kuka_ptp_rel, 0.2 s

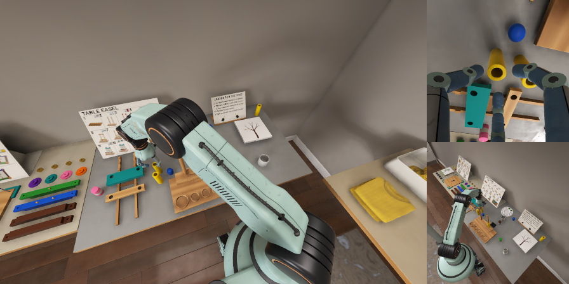R joints -38 54 71 -3 52 -125, 489 383 900, -1 -1 -100, -97 26 1, 47, tips 0 -31 146, 27 16 147, -28 16 147. Torso joints 318. Base. Head -17 53. Camera 40 188 1562, 58 -18 -79, -30 -96 0

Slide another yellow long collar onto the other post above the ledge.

PTP_REL {A1 0.51, A2 1.76, A3 -0.28, A4 -0.04, A5 -1.50, A6 -0.41}
